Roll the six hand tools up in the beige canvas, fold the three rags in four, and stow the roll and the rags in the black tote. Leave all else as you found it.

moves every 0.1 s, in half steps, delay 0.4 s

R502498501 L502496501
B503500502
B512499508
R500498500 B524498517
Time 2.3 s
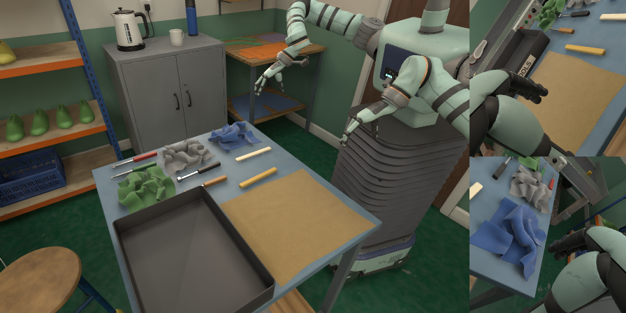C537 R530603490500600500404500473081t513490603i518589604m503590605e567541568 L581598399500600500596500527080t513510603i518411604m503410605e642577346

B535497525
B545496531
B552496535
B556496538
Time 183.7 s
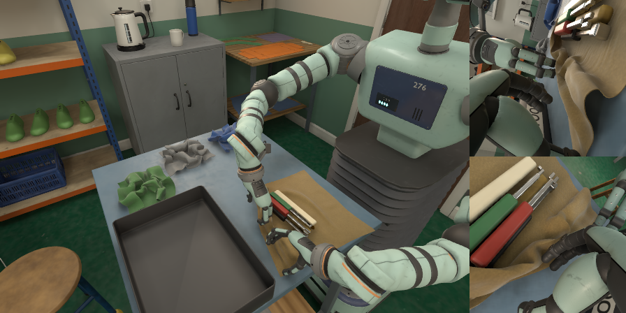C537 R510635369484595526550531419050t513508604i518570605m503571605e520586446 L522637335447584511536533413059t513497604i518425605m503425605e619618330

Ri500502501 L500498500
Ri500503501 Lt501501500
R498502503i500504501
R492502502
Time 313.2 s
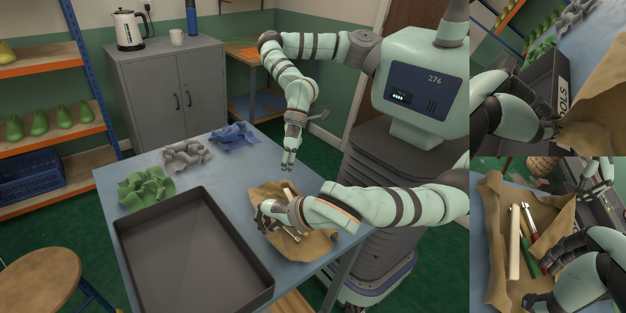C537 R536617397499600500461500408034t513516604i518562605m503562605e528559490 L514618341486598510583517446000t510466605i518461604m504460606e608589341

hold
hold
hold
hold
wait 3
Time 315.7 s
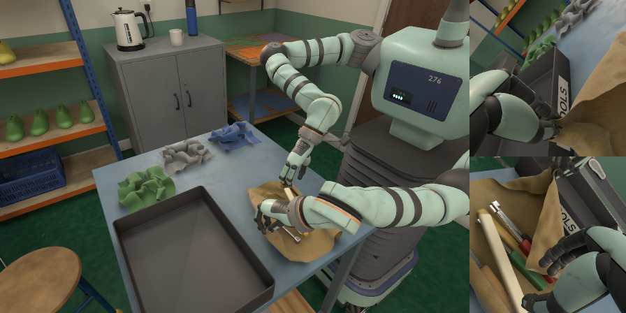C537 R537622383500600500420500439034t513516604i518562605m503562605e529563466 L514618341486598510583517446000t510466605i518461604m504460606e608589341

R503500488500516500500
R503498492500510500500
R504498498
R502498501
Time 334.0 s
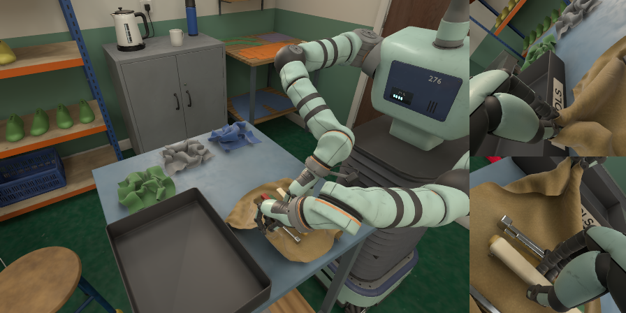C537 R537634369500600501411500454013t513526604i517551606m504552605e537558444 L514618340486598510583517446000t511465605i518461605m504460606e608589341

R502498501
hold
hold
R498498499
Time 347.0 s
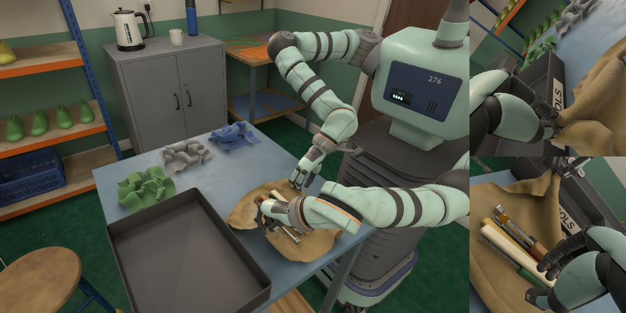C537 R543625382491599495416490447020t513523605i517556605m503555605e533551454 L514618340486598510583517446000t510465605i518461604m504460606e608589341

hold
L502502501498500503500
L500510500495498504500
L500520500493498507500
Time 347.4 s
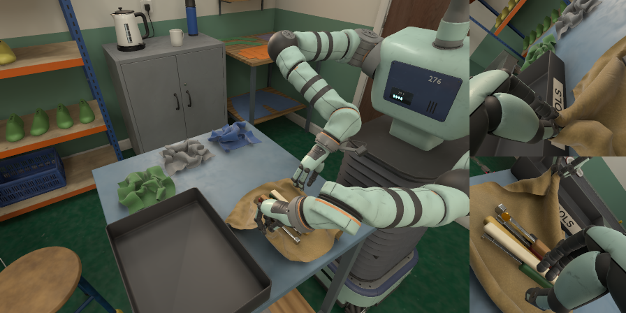C537 R545625383491599495416489447020t513523605i517556605m503555605e533551454 L514618340486598510583517446000t510465605i518461604m504460606e608589341

L498528499491496511500
L497530498493496512500
L497532498493496512500
L498532499490496513500
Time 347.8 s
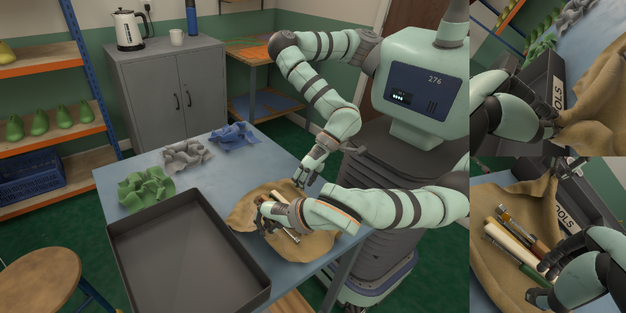C537 R545625382491599495416490447020t513523605i517556605m503555605e533551454 L514620340483598507583518447000t510465605i518461604m504460606e608591341

L498530499490496513500
L498526499491496511500
L498520499493498507500
L500510500
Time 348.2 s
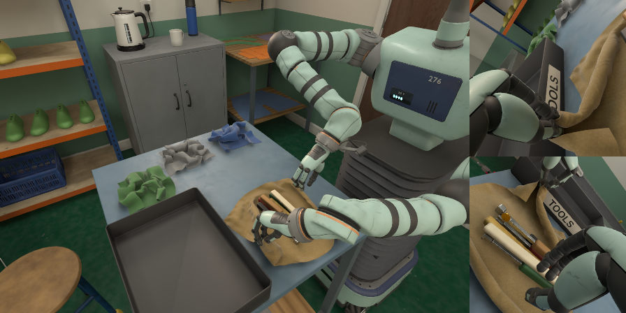C537 R545625382491599495416490447020t513523605i517556605m503555605e533551454 L512628339475597500582522448000t510465605i518461604m504460606e611597342

L502500501499500502500
hold
hold
Rt500499500i500501500m501501500
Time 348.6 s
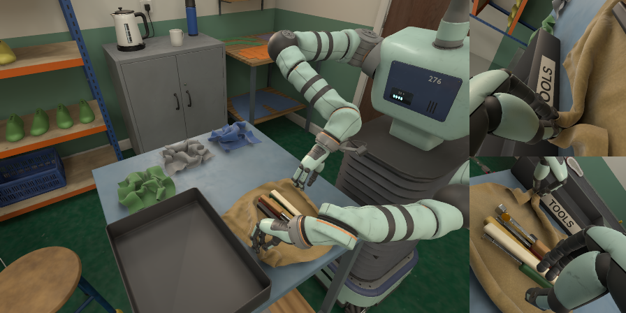C537 R545625382491599495416490447020t513523605i517556605m503555605e533551454 L511634338468595494582524448000t510465605i518461604m504460606e614601343

Rt500493500i500507500m501507500 Lt504483493i499509496m500504497
Rt500492500i500508500m500508500 Lt503499498i500493501m499492499
Lt502514500i499481502m499483500
Lt501518500i499480501m500480500
Lt501518500i499482499m500486499
Lt500509500i499491499m500494499
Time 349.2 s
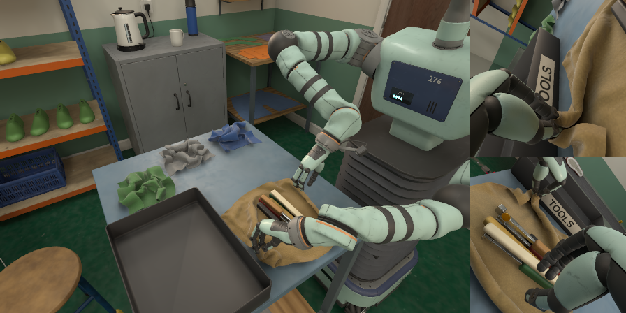C537 R545625382491599495416490447024t512521605i517558605m504558605e533551454 L511634338468595494582525448000t511465605i519461604m504459606e614602343

Lt500503500i499497500
hold
hold
hold
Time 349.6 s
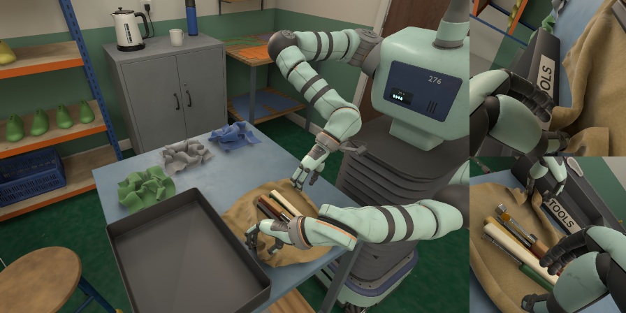C537 R545625382491599495416490447036t512515605i517564605m503564605e533551454 L511634338468595494582525448027t513480605i519442606m504440606e614602343

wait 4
R500498504500498500500 L505492503
R498498511501494498500 L510486504
R496500518501486498500 L512476503
R492500524501482498500e488498538 L517466503
R493502526502480497500 L525462509502496497500
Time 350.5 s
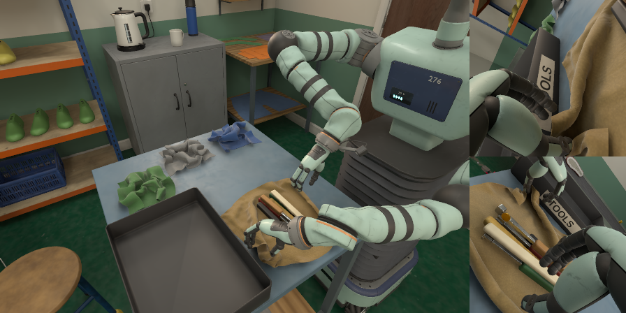C537 R545625383491599495416490447036t512515605i517564605m503564605e533551454 L511634338468595494582525448032t513483605i518439606m503439605e614602343

R493502526503478495500 L535462512504490493500
R493502522503480495500 L544468516507486488500
R495500516504482498500 L550472522510482485500
R498502515504484498500 L553476524511480483500
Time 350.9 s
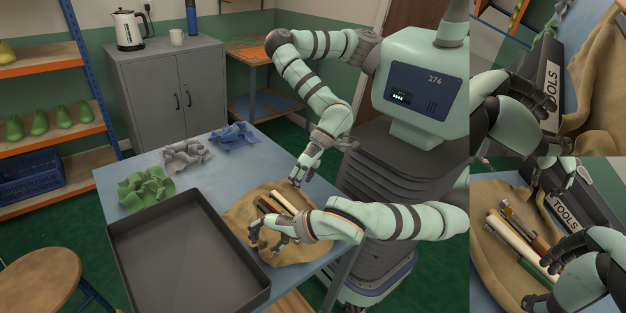C537 R543625387493600495423492436036t512515605i517564605m503564605e530551462 L515628339469595494583524449032t513483605i518439606m503439605e617603340

R498502515502484497500 L555478525511478483500
R496500514501486498500 L552482526511478483500
R497500512503488499500 L551488527510478485500
R498502511503490499500 L548496532507480485500
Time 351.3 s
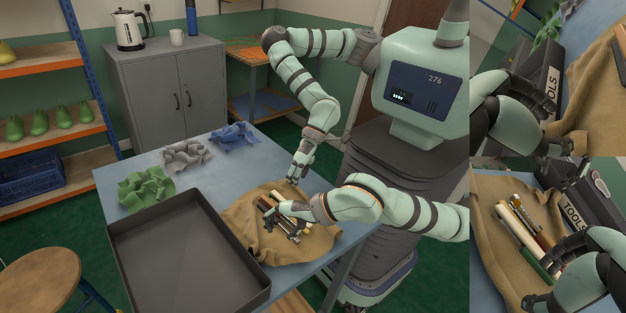C537 R542626391496600497432495427036t512515605i517564605m503564605e529551468 L524622343478597496590519460032t513483605i518439606m503439605e622605337

R500502507501494498500 L547506534505480489500
R501502506501496498500 L545514537503480492500
R501504506501496498500 L543520541501480491500
R500504504 L540522541500482493500
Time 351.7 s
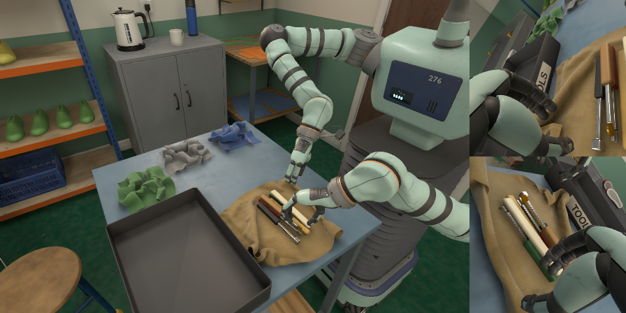C537 R541627394498600499440497420036t512515605i517564605m503564605e528551473 L535620349489599500597511477032t513483605i518439606m503439605e628608334

R500502504501498498500 L540522541501482494500
R502502504 L539520536501484494500
L531516529500486496500
R502500501 L523510524499490497500
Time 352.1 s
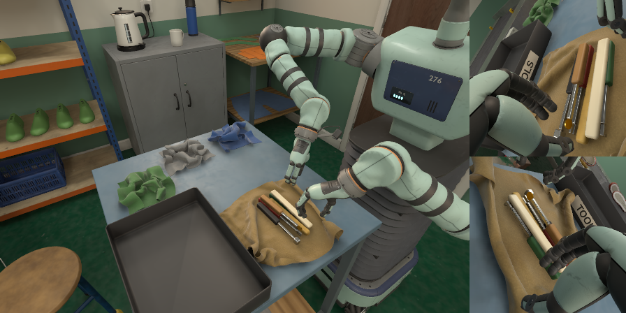C537 R541629395499600499443499418036t512515605i517564605m503564605e528551475 L545624357495600500600505493032t513483605i518439606m503439605e633612335

R501500503502498501500 L517506518499492497500
L511502509
R502498501500500500500
L502498501
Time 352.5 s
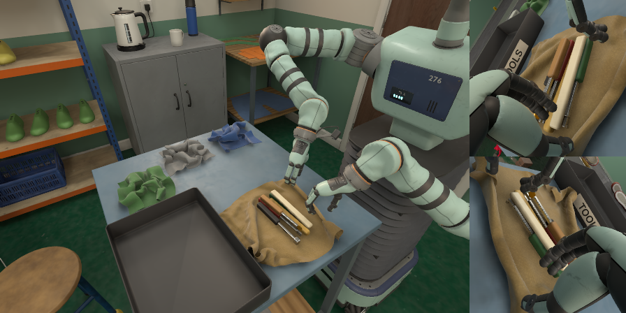C537 R541629395500600500444500417036t512515605i517564605m503564605e528551476 L552628364499600500600501504032t513483605i518439606m503439605e637617338

hold
hold
hold
hold
R503496499 L500498500
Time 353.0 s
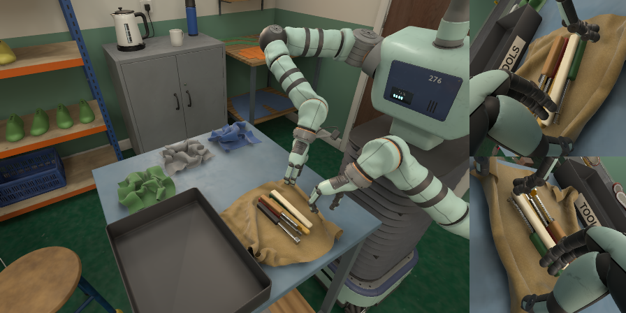C537 R541630395500600500444500417036t512515605i517564605m503564605e528552476 L554629366500600500600500507032t513483605i518439606m503439605e638619339

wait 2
R504504500 L502504501
R506512499 L503510502
R507518497 L504518500
R508522495 L504522500
R508524495 L503522502
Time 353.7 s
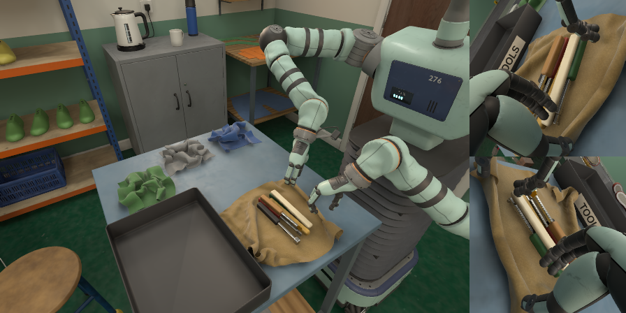C537 R541630395500600500444500417036t512515605i517564605m503564605e528552476 L554630366500600500600500507032t513483605i518439606m503439605e637618339

R507522497 L502522501
R507518497 L503518499
R505512496e500508488 L504512500
R503504499 L503506502
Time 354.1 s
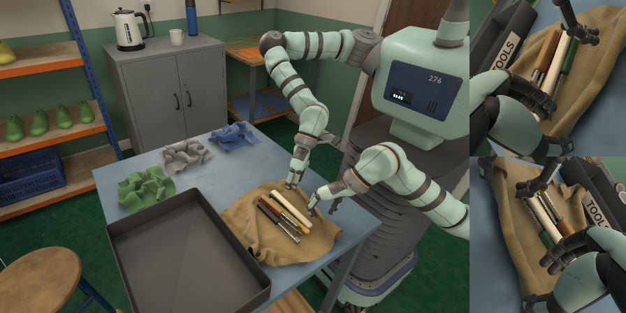C537 R542636394499600500444500417036t512515605i517564605m503564605e528557473 L554635366500600500600500507032t513483605i518439606m503439605e640620340

hold
hold
hold
Rt500506500i500495500m500496500 Lt500494500i500506500m500505500
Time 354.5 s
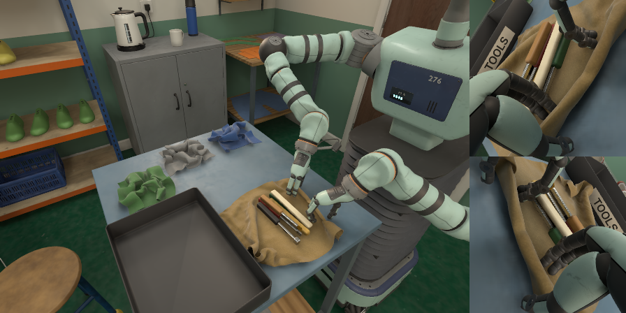C537 R543639393500600500444500417036t512515605i517564605m503564605e528559472 L555639366500600500600500507032t513483605i518439606m503439605e642622341

hold
Rt500506500i500495500m500496500 Lt500494500i500506500m500505500
Rt500505500i500495500m500496500 Lt500495500i500506500m500505500
Rt500504500i500495500m500496500 Lt500496500i500506500m500505500
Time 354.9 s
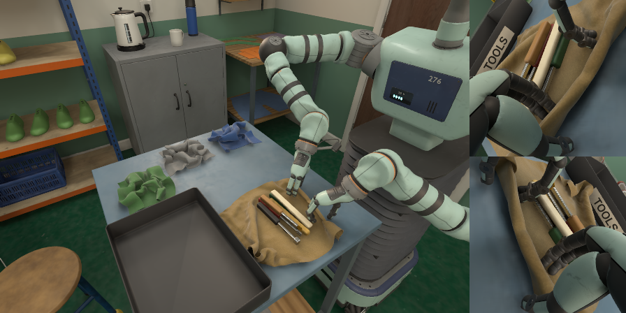C537 R543639393500600500444500417034t512516605i517563605m503563605e528559472 L555639366500600500600500507030t513482605i518440606m503440605e642622341

Rt500504500i500495500m500496500 Lt500496500i500506500m500505500
Rt500504500i500495500m500496500 Lt500495500i500507500m500505500
Rt500504500i500495500m500496500 Lt500495500i500507500m500505500
Rt500505500i500495500m500496500 Lt500495500i500507499m500505500
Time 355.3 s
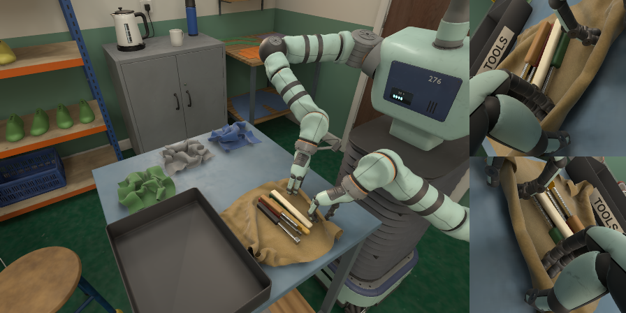C537 R543639393500600500444500417021t513523605i517556605m503557605e528559472 L555639366500600500600500507015t513475605i518448606m503447605e642622341

Rt500505500i500494500m500496500 Lt500495500i500508498m500505500
Rt500505500i500494500m500496500 Lt500495500m500505500
Rt500505500i500494500m500495500 Lt500494500m500505500
Rt500505500i500493499m500495500 Lt500493500m500505500
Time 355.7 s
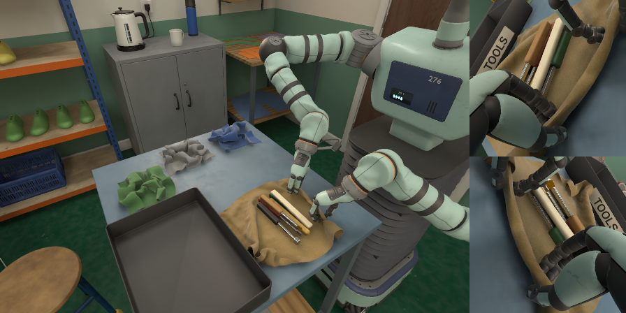C537 R543639393500600500444500417012t513527605i517551606m503553605e528559472 L555639366500600500600500507005t513471605i518455606m503452605e642622341

Rt500505500i500493498m500495500 Lt500494499i499503499
Rt500507499m500495500 Lt501487496i499509497m500504498
Rt500508499i500496499m500495500 Lt502477492i498515494m501507496
Rt500503499m500494500 Lt502472489i497518491m501509495
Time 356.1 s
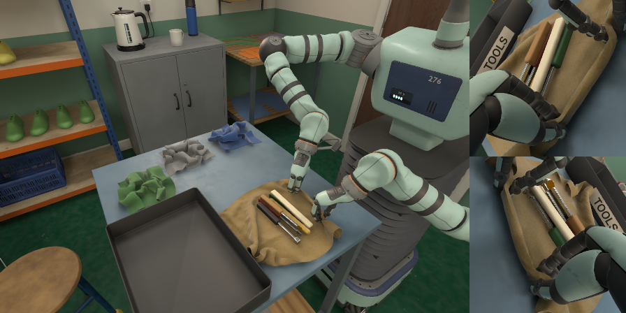C537 R543639393500600500444500417001t513533605i518545606m503548605e528559472 L554639366500600500600500507000t513468606i518457606m503457606e642622341

Rt500506498m500498499
Rt501516495i498489496m501495497
Rt502524492i498485493m501493496 Lt502474489
Rt503528489i497481491m501491495
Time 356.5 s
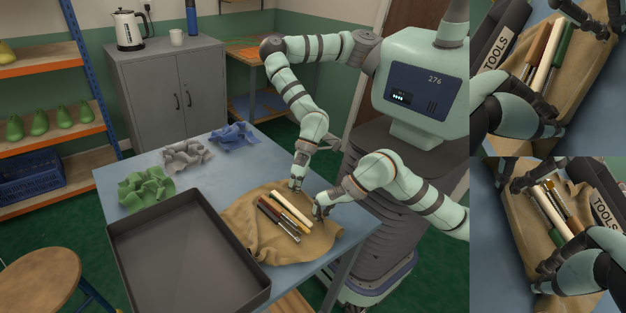C537 R543639393500600500444500417000t513533606i519545606m503543606e528559472 L554639366500600500600500507000t513467606i518458606m503459606e642622341

hold
Rt503527489
hold
hold
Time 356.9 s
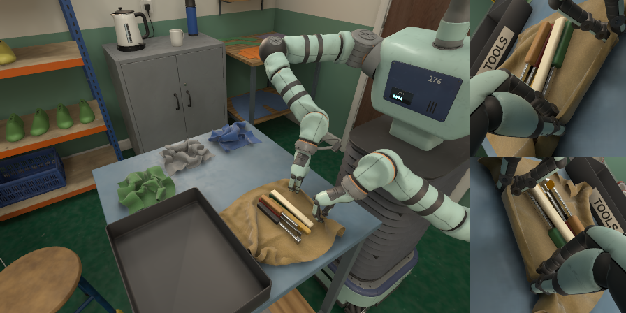C537 R543639393500600500444500417000t512534606i516545606m503543606e528559472 L554639366500600500600500507000t513466606i519457606m503460605e642622341

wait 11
R503498502
R507498504 L505496503
R511496509 L510496506
R513496513 L514496511500498500500
R517496515500498500500 L518496513
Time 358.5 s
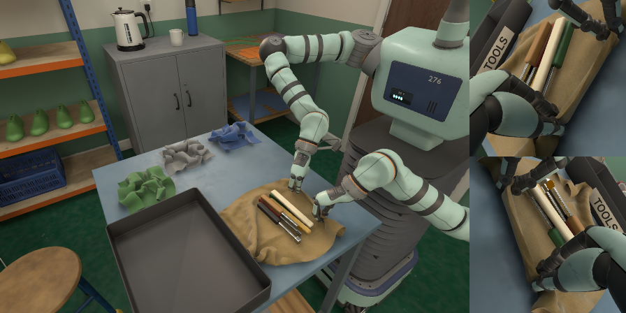C537 R543639393500600500444500417000t513535606i519544606m503543606e528559472 L554639366500600500600500507000t513466606i519457606m503460605e642622341

R517496515 L519496514
R519498514 L518496513
R519498514 L518496513
R518496516500498500500 L519496514501498498500
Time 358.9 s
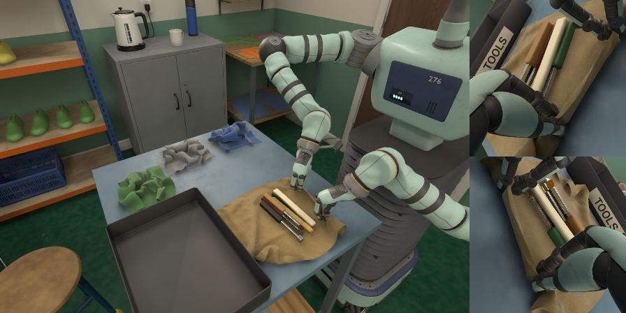C537 R545639395500600500444500417000t513535606i519544606m503543606e528559472 L557639368500600500600500508000t513466606i519457606m503460605e642623341

R518496516 L519496514
R518496516 L518496513
R517496515500498500500 L518496513
R518496513 L519496514500498500500
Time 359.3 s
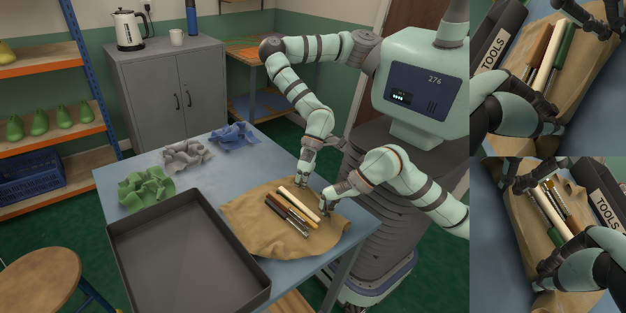C537 R549639398500600500445500417000t513535606i519544606m503543606e527560474 L560638371500600500600500508000t513465606i519457606m503460605e644624342

R519498514 L519496514
R518498516e500498500 L518496513
R518496516 L518496513
R518496513500498500500 L517496511500498500500
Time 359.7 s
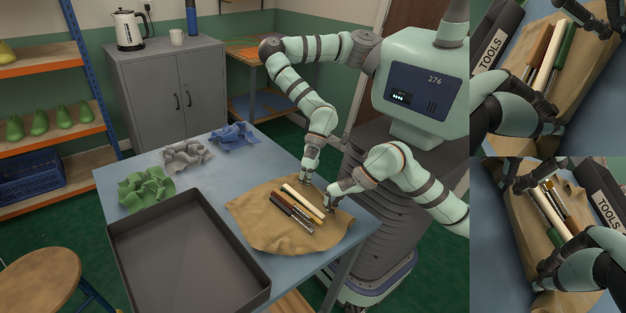C537 R552638401499600500446500416000t513535606i519544606m503543606e527560476 L564638374500600500600500509000t513465606i519457606m503460605e646626344

R513496510 L514496508
R509496508 L510496506
R506498506 L507496504
hold
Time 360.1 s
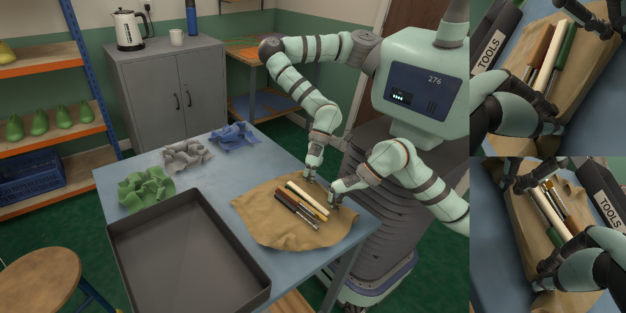C537 R556638404500600500446500416000t513535606i519544606m503543606e527560476 L568638377500600500600500510000t513465606i519457606m503460605e648627345

hold
hold
hold
hold
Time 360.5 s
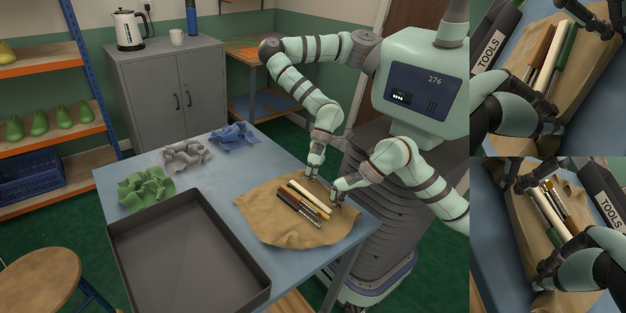C537 R557638406500600500447500415000t513535606i519544606m503543606e527561477 L569638378500600500599500510000t513465606i519457606m503460605e649628346

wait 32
R500490500 L501494498
R497484498501500498500 L499490497501500498500
R495480497 L499486497
R493476496502500497500 L497484498499500497500
R491472492503500495500 L495484497502500497500
R487472490503500495500 L496484495503500495500
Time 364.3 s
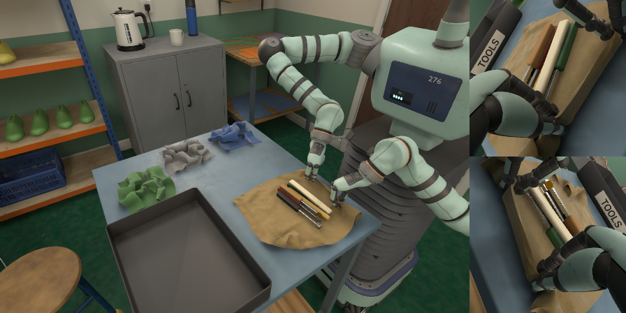C537 R557638405500600500447500415000t513535606i519544606m503543606e527560477 L569638378500600500599500510000t513465606i519457606m503460605e649628346

R486476489503500495500 L496486495504500493500
R484478488504500493500 L493486496504500493500
R481480488505500492500 L493488496505500492500
R480482487507500493500 L492488495506500490500
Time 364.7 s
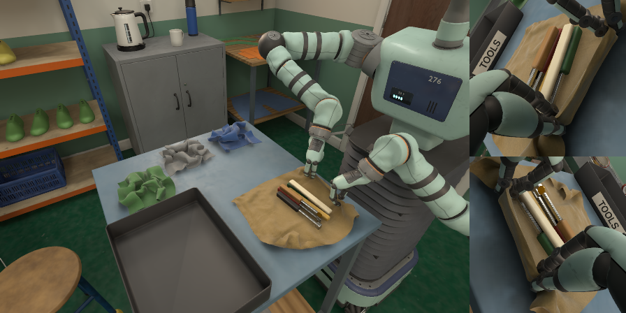C537 R555633404503600502447503415000t513535606i519544606m503543606e527554478 L568635377503600502599497510000t513465606i519457606m503460605e645627346

R478484486507500493500 L490490494505500492500
R479488485505500492500e504480490 L491492492505500492500
R477492484504500490500 L491492492505500492500
R476496485505500492500 L490492494505500492500e482490503
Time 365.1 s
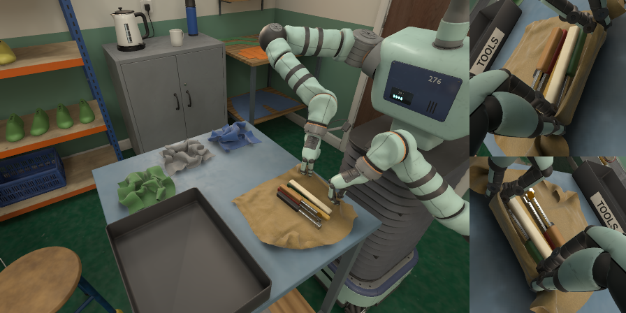C537 R551629401509599506447509416000t513535606i519544606m503543606e528549477 L566632376509599506599490510000t513465606i519457606m503460605e640625345

R476496485505500492500 L490494494505500492500
R478498486505500492500 L490496494505500492500
R478504486505500492500 L490498494505500492500
R479506485505500492500 L491498492506500490500
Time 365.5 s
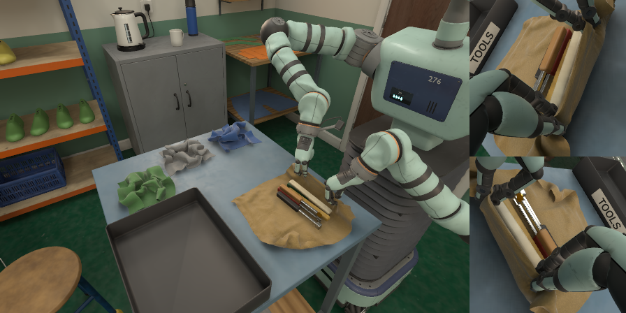C537 R547627398515598509448516416000t513535606i519544606m503543606e529546476 L564631375515598509598484510000t513465606i519457606m503460605e637623345

R478508486505500492500 L489498491506500490500
R480510487505500492500 L489500491505500492500
R481510488505500492500 L491500492504500493500
R485510490504500493500 L493500493504500493500
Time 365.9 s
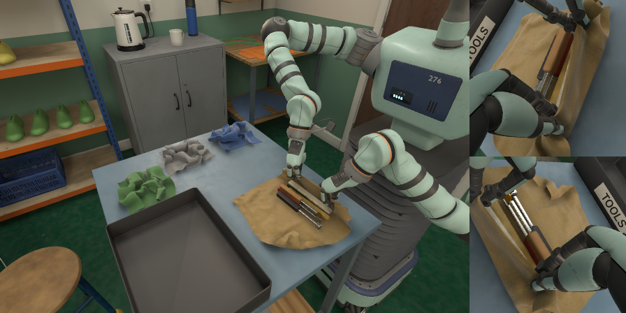C537 R542627395522597514449523417000t513536606i519544606m503543606e529546473 L562631373522597514597477509000t513465606i519457606m503460605e634620345

R488508493503500495500 L496500495503500495500
R490504496502500497500 L497500498502500497500
R496502500
hold
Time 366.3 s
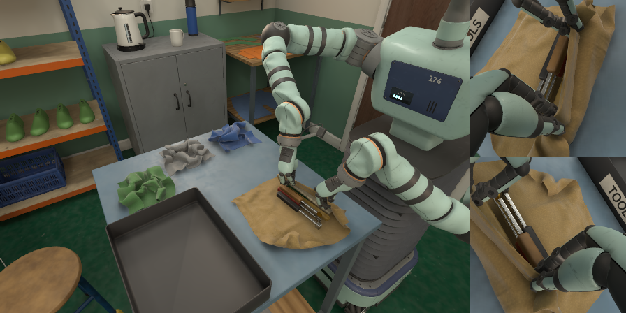C537 R537630392528594518451530418000t513536606i519544606m503543606e529549470 L559631372529594518595469508000t513465606i519457606m503460606e630618344

Rm501492496
hold
Ri496482492
hold
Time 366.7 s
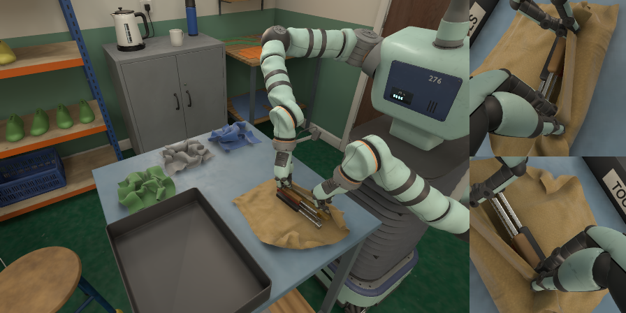C537 R535631390532593520453533418000t513535606i519544606m503542605e529551468 L558632371532593520594466507000t513465606i519457606m503460606e629616344

hold
R501500503
hold
hold
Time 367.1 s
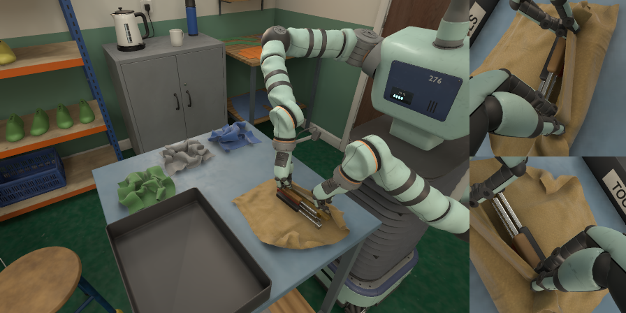C537 R535631390531593520453533418000t513535606i519543606m503541605e529551468 L558632371532593520594466507000t513465606i519457606m503460606e629616344

R499500502 L499496497
R496500500 L496496495
R496500500 L496498495
R496500500 L496498495
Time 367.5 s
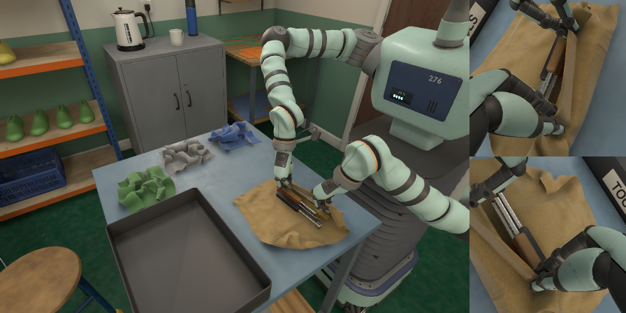C537 R535631390531593520453533418000t513535606i519543606m503541605e529551468 L558632371532593520594466507000t513465606i519457606m503460606e629616344

R496500500 L494498494
R496500500 L494498494
L495496497
R497500501 L497496498
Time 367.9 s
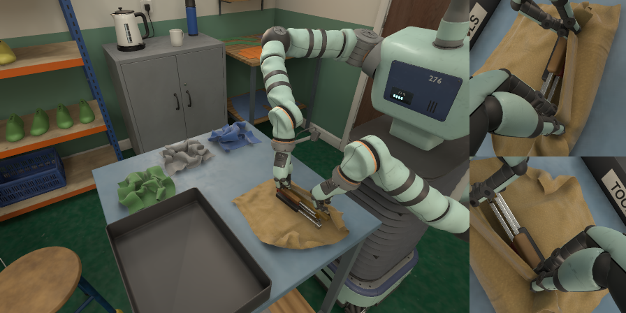C537 R534631390531593519453533418000t513535606i519543606m503541605e529551468 L557632370532593520594466507000t513465606i519457606m503460606e628616344

hold
L501498498
hold
hold
